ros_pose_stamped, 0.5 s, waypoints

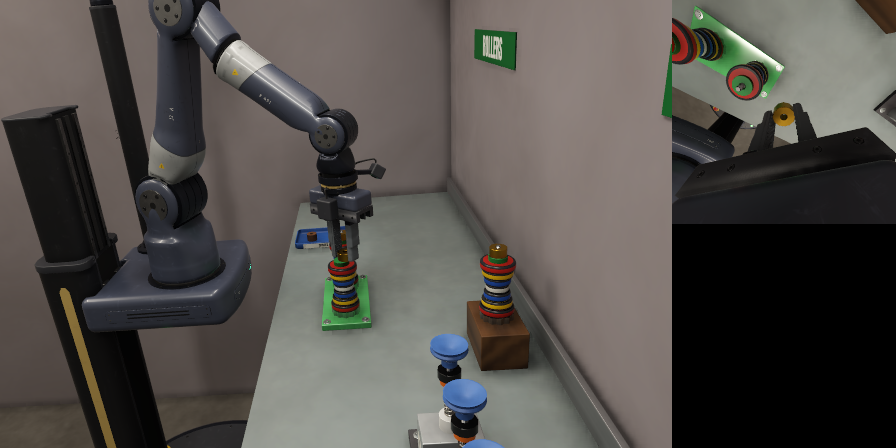R 408 -127 181, 1 -1 -100, 76 -65 1, 29. Base. Camera 443 -1019 580, -5 93 -36, 100 2 -9
pose: {position: {x: 0.4080, y: -0.1268, z: 0.1806}, orientation: {x: 0.908, y: 0.419, z: 0.001, w: 0.005}}
gripper: {position: 0.0286}
base: {forward: 0.0000, left: 0.0000, turn_left: 0.000}

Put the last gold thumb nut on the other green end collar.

pose: {position: {x: 0.3790, y: -0.0773, z: 0.1786}, orientation: {x: 0.908, y: 0.419, z: 0.002, w: 0.004}}
gripper: {position: 0.0206}
base: {forward: 0.0000, left: 0.0001, turn_left: 0.000}
